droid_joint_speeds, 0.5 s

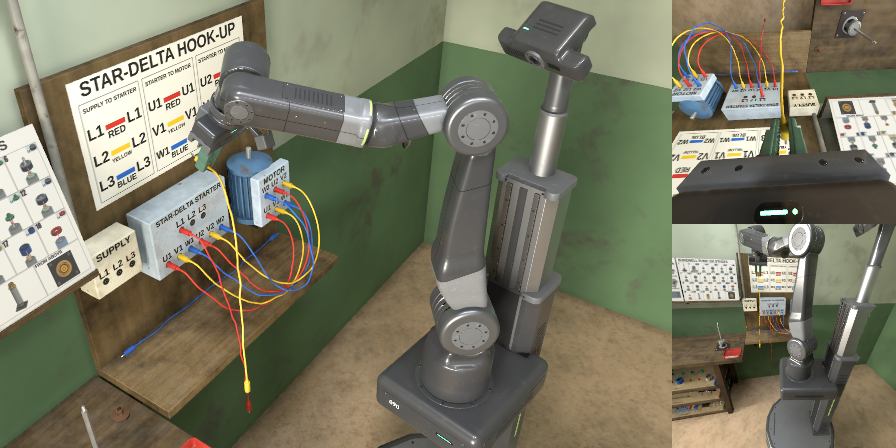R joints 44 12 64 -16 80 34, 326 -425 1309, 10 -47 -87, 98 21 0, 12. Torso joints 437. Base. Camera 939 465 1903, -60 -56 -57, -68 73 0

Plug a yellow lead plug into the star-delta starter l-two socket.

[0.33, -0.04, 0.34, 0.22, -0.17, -0.21, 1.00, 0.000, 0.000, 0.000, 0.000]
